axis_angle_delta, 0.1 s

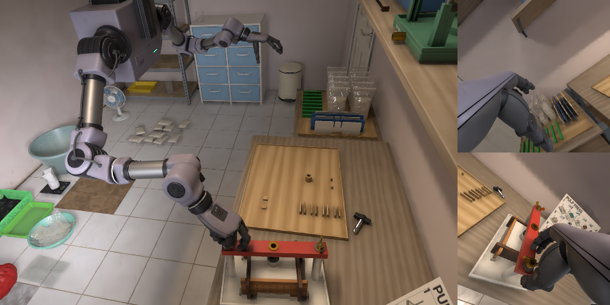R 498 -564 191, -2 -6 -100, 100 -8 -1, 55, tips 15 11 124, 24 82 125, 5 82 125, -11 40 66, -27 38 59. L 499 380 347, 43 0 -90, -90 0 -43, 96, tips 15 12 123, 26 -105 124, 5 -106 125, -16 -106 122, -40 -102 103. Base. Camera 665 -1043 872, -22 76 -61, 97 22 -8

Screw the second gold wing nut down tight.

right position: 0.5 0.6 0.3; rotation: 0.87 -0.36 -0.33 1.5; gripper: 5.5; thumb: 0.0 0.1 0.0; index: 0.0 0.0 0.0; middle: 0.0 0.0 0.0; ring: 0.0 0.0 0.0; little: 0.0 0.0 0.0
left thumb: 0.0 0.0 0.0
base: 0.0 0.0 0.0
